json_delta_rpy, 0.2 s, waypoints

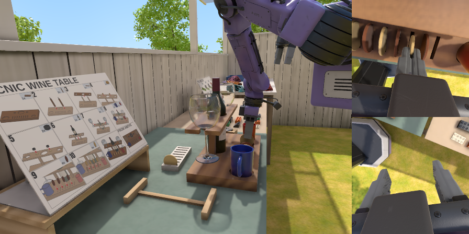R 430 -297 1125, 10 18 -98, 87 -50 -1, 70. L 392 34 850, 11 6 -99, 48 -88 0, 4. Base. Camera -105 809 1153, 75 -62 -24, -64 -76 -5

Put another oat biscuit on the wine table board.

{"right": {"position": {"x": -0.1, "y": 0.1, "z": 0.1}}, "left": {"position": {"x": 1.0, "y": 0.2, "z": -6.3}, "grip": 0.06}}
